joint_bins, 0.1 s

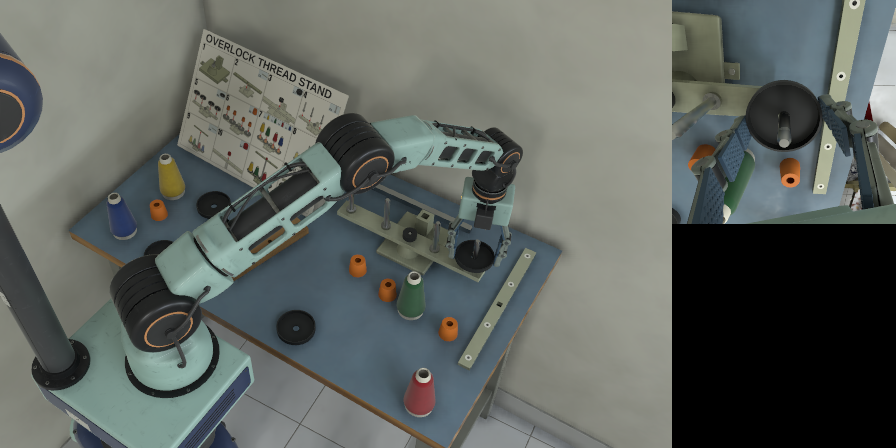R joints 26 63 5 61 -5 57 -42, 616 -262 862, -1 0 -100, 35 -94 -1, 79. Torso joints 396. Base. Camera -353 -582 2083, 54 37 -75, 56 -83 -1

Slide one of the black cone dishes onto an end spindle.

128 130 128 128 128 126 128 139 128 128 128 128
